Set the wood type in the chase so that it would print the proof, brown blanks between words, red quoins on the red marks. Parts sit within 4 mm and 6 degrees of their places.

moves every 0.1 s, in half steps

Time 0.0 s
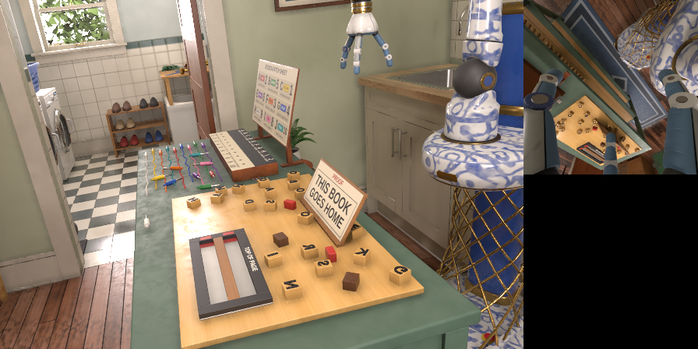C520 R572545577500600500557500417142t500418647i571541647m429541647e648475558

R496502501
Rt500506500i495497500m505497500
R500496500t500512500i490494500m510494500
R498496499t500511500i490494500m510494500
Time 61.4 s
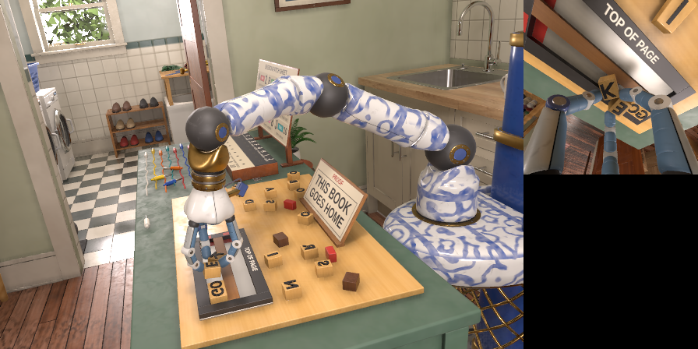C520 R464607421486599498538504408031t500477645i521511646m478511646e524548478

R490508496
hold
R494500496500498500500i494499498
R494500496
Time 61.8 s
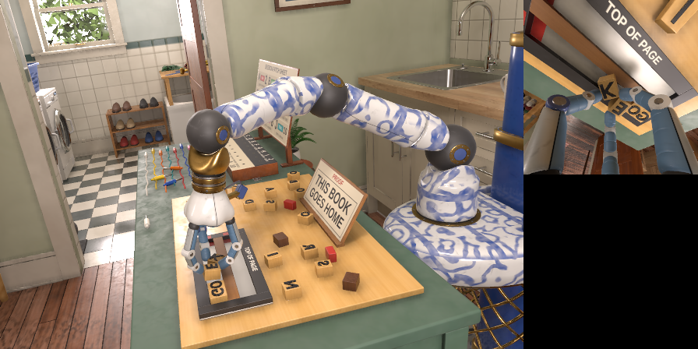C520 R463607421486599498539504408031t500477645i521510646m478511646e524549478

hold
hold
R496508492498508500500
R498514490498516500500
R498512492
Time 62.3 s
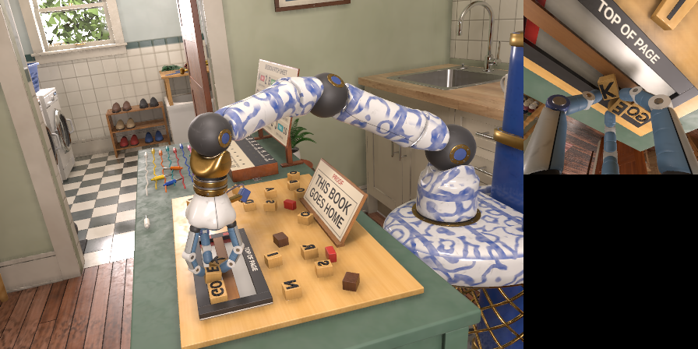C520 R464609420486599499534503406031t500477645i521510646m478511646e524549478

R498508496
R498506496
R496504494500500498500
R492506494500502494500
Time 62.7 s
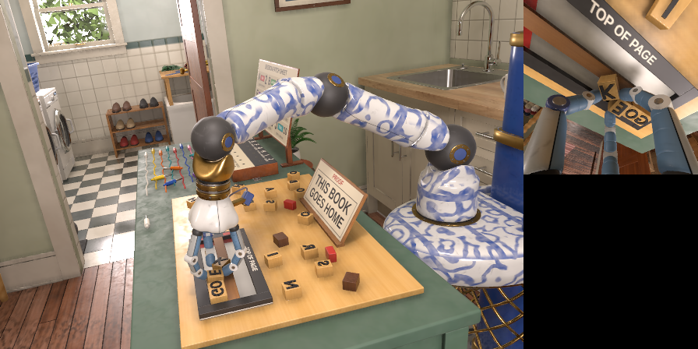C520 R465610420486599499532503405031t500477645i521510646m478511646e524548478

R490506494502500490500
R486504492502500486500m505498499
R484504490502500484500
R486504490502500488500i494500498
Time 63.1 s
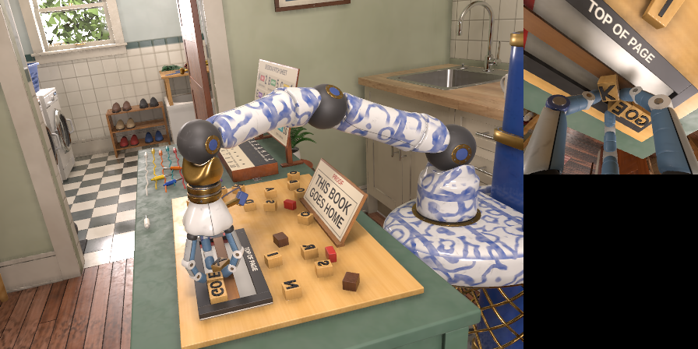C520 R464611419496600500532502405031t500477645i521510646m478511646e522555471

R488504492502500492500m505499498
R488502494
hold
hold
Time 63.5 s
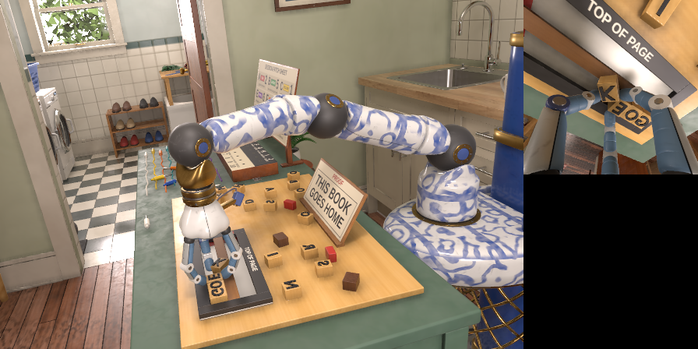C520 R464612419499600501532502405031t500477645i521510645m478511646e522558468

hold
Ri496500499m504499499
Ri499500500m501500500
R488498494t500499500i501500500m499500500
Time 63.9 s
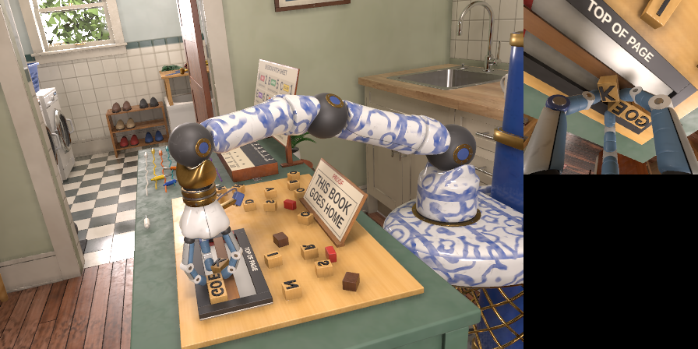C520 R464612419499600502532502405031t500477645i521510646m478511646e522557468

Rt500498500i501501500m499501500
Rt500497500i501501500m498501500
Rt500498500
hold
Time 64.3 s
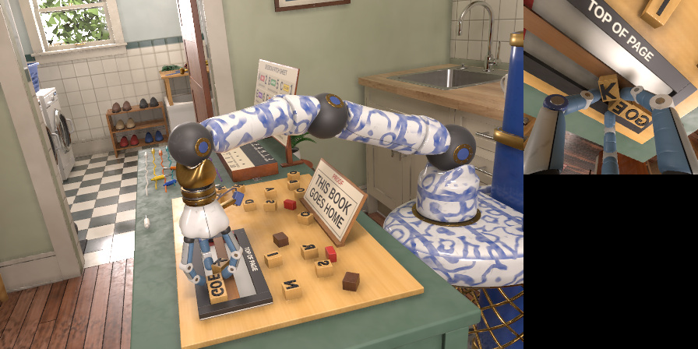C520 R464611419499600502532502405035t500475645i523511646m476512646e522558468

hold
R488492496t500499500i502501500m499501500
R488482496
R490474494t500499500i502501500
